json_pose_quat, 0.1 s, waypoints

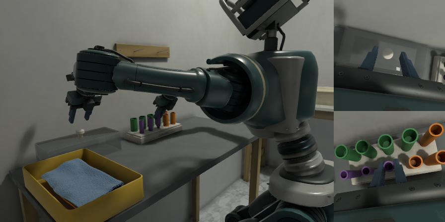R 548 -5 102, 58 0 -82, 2 -100 1, 21. L 581 375 157, 57 1 -82, 1 -100 0, 50. Base. Camera -237 741 345, 68 -70 -20, -72 -69 -2
{"right": {"position": [0.548, -0.005, 0.102], "rotation": [0.003, 0.953, 0.014, 0.302], "gripper": 0.021}, "left": {"position": [0.581, 0.375, 0.157], "rotation": [0.002, -0.954, -0.007, -0.299], "gripper": 0.050}, "base": [0.000, 0.000, 0.000]}

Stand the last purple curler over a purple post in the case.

{"right": {"position": [0.548, -0.005, 0.092], "rotation": [0.002, 0.955, 0.012, 0.296], "gripper": 0.016}, "left": {"position": [0.581, 0.376, 0.157], "rotation": [-0.001, -0.954, -0.007, -0.298]}}
